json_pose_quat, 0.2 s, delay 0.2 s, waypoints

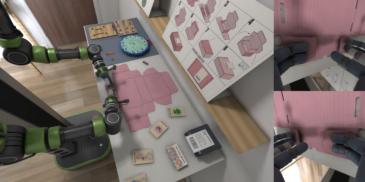R 364 -41 29, 18 54 -82, 0 -83 -55, 42, tips 0 -30 129, 12 29 131, -12 31 131. L 360 48 29, 19 -54 -82, 0 -84 55, 43, tips 0 30 130, 12 -29 131, -12 -30 131. Base. Camera 346 -415 723, 20 49 -85, 95 -32 3
{"right": {"position": [0.364, -0.041, 0.029], "rotation": [0.288, -0.953, 0.025, -0.088], "gripper": 0.042, "thumb": [0.000, -0.030, 0.129], "index": [0.012, 0.029, 0.131], "middle": [-0.012, 0.031, 0.131]}, "left": {"position": [0.360, 0.048, 0.029], "rotation": [0.286, 0.954, 0.028, 0.089], "gripper": 0.043, "thumb": [0.000, 0.030, 0.130], "index": [0.012, -0.029, 0.131], "middle": [-0.012, -0.030, 0.131]}, "base": [0.000, 0.000, 0.000]}

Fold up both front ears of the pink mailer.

{"right": {"position": [0.366, -0.065, 0.052], "rotation": [0.161, -0.972, 0.028, -0.169], "gripper": 0.028, "thumb": [0.000, -0.022, 0.129], "index": [0.012, 0.021, 0.131], "middle": [-0.012, 0.023, 0.131]}, "left": {"position": [0.365, 0.072, 0.052], "rotation": [0.160, 0.972, 0.026, 0.170], "gripper": 0.028, "thumb": [0.000, 0.022, 0.130], "index": [0.012, -0.022, 0.131], "middle": [-0.012, -0.022, 0.131]}}
